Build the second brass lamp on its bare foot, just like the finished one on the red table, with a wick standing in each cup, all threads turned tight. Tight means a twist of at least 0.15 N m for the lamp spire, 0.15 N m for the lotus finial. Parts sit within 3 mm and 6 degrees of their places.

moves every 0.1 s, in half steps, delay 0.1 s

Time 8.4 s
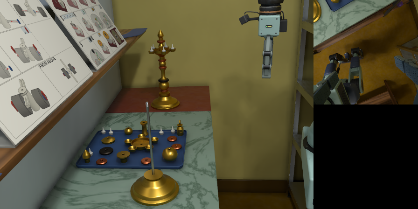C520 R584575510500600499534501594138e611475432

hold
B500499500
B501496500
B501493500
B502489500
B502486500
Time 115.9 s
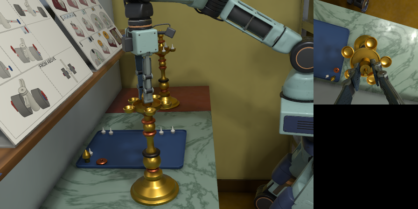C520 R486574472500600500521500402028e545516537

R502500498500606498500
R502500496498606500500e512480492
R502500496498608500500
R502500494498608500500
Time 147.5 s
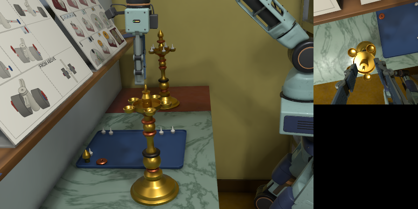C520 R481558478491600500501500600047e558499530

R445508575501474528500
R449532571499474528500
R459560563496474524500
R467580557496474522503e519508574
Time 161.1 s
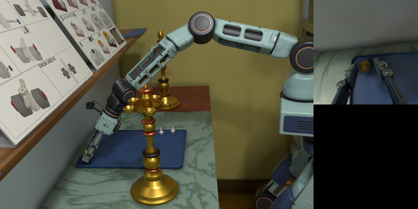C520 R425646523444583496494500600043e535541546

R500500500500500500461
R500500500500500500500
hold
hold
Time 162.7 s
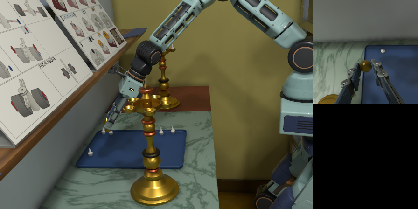C520 R452608515445583489480499598029e561503552

R537408449498476500500e543480533
R537404447498476500500e541482531
R537406451500476500500e534486523
R537406447500476500500
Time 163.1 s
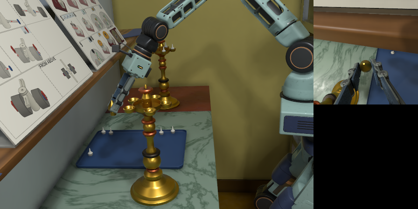C520 R460588504448583480464500593029e570498558

R537406447500476500500
R537404447498474500500
R539408447498474500500
R547418445500474500500
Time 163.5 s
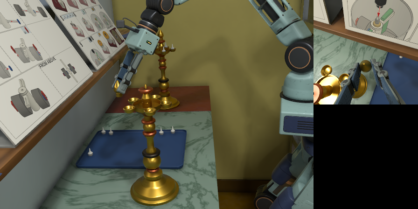C520 R468569493452583471447500585029e576495559

R555426439500472500500e512496510
R565444435500470500500
R567462439498470500500
R557480451498476500500
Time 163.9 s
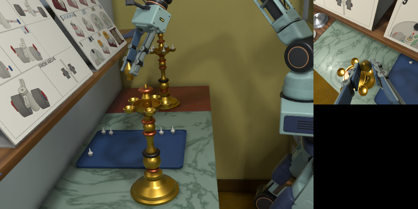C520 R481555480459583462431499572029e579494561

R539490467500482498500
R520498482
hold
R502500500498500500500
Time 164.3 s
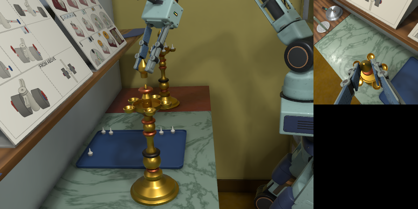C520 R488553474464583458424500565029e579494561

hold
hold
R498514500
R498530500
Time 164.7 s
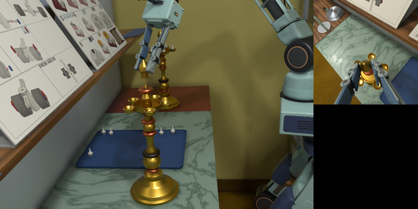C520 R488554474464583457424500565029e579494562

R500532502
R500522500
R500514502
R500512500
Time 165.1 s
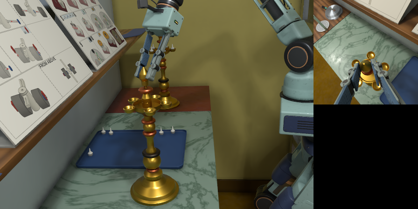C520 R488559474464583457424500565029e579495562

hold
hold
R498504500500500500515
hold
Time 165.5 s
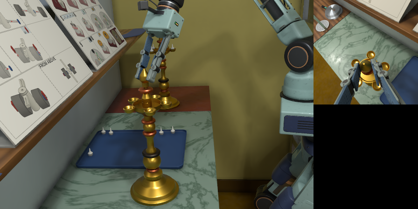C520 R488560474464583457424500565029e579495562

hold
hold
R502500500
hold
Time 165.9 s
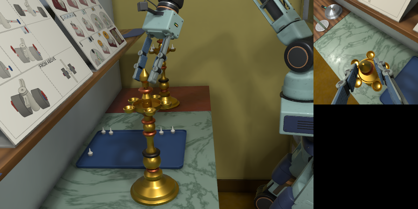C520 R488561474464583457424500565045e579495562

R500500500504496498500
R500500498508492494500
R498502496514486490500
R496502498520482486500e450520473
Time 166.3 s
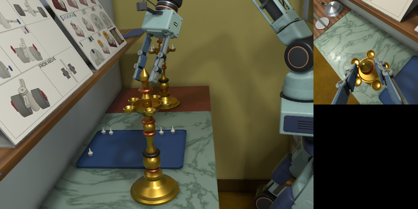C520 R488561474470587460420500560045e574496560

R498504498524478484500
R498504498524478486500
R498502496526478488500
R498502498528478488500
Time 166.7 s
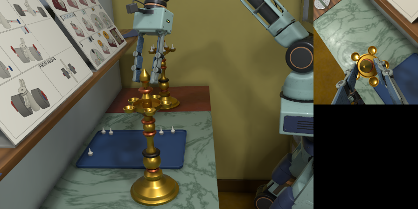C520 R487561473484594470412500547045e563501551

R498504496528478488500
R498504498528478490500
R498502498528478492500
R498502498526480494500
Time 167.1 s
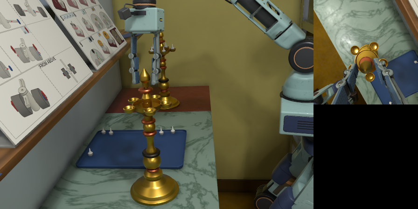C520 R487561473496599489405500531045e554504537

R498502498520462496500
R500500498510430500500e482520486
R500500502504408502500
R500500502500404502500
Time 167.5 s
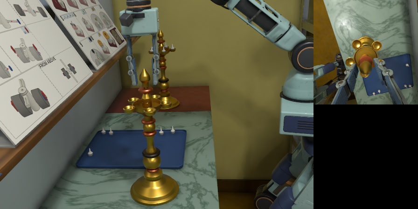C520 R487561472500600500400500492045e550508531

R500500500500400500500e486520510
R500500500500398500500
R500502500502398500500
R500500500502402502500e488518506
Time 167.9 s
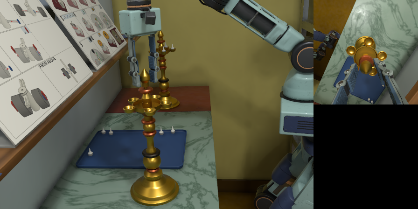C520 R486561472500600500432500426045e547512533

R500500498500400500500
R500502500500400500500
R500500500500400500500e500500502
R500498500502402502500
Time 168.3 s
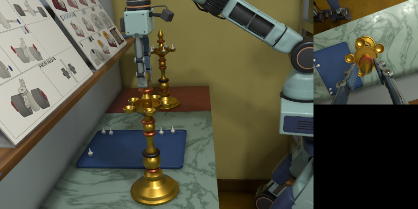C520 R487562472500600500500500400045e545515534

R500500500500412502500
R500502500500432500500
R500500502500448500500
R500500500500454500500e484526500
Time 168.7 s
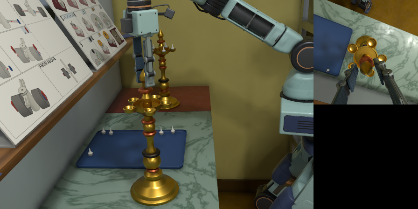C520 R486562472500600500556500417045e544516535

R500502500502460500500e468556501
R498502502500478500500
hold
R502498500500500500500
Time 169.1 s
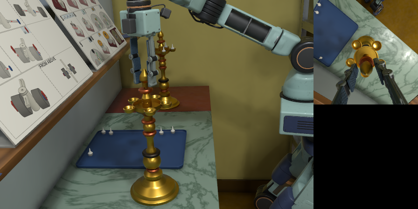C520 R486562473500600500574500432045e540523535

hold
R500500498e494506494
R500496496e494508490
R500494492e496506488
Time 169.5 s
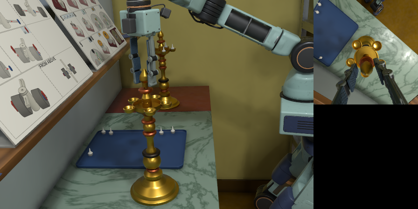C520 R486561472500600500574500432045e540524534

hold
hold
R498500502500500500460
R498500500500500500460
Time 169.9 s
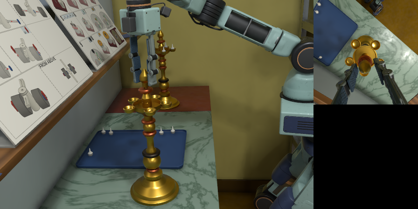C520 R486561471500600500574500432045e540524533

R500500500500500500460
R502500500500500500466
hold
hold
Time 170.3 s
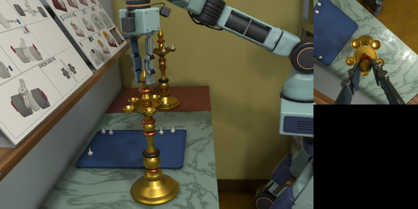C520 R486561471500600500574500432029e540524533

hold
R502500498500532500500e512474500
R502500498500574500500e526452498
R502498498500600500500
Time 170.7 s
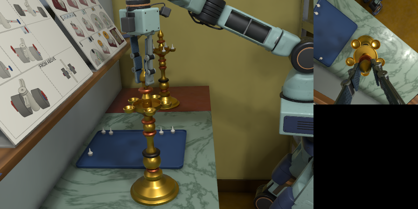C520 R486561472500600500561500421029e542519533

R502498496500608498500e526458492
R502498496498606500500
R504498496498608500500
R502498494498606498500
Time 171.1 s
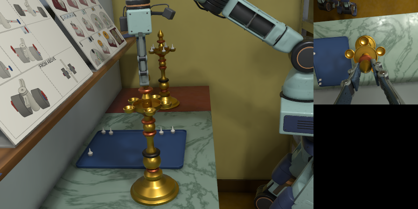C520 R486561472499600501487500401029e547512532

R502498494498610498500e512484490
R502498492498608500500
R502498492498608500500
R502498490498608500500e514486492
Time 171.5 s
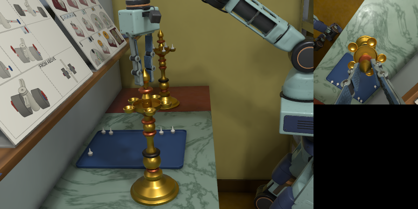C520 R486561473500600501420501441029e550508530

R502498490498608500500e512486492
R500498490498608500500e514484490
R500498488498604502500e514484488
R498498488498606502500
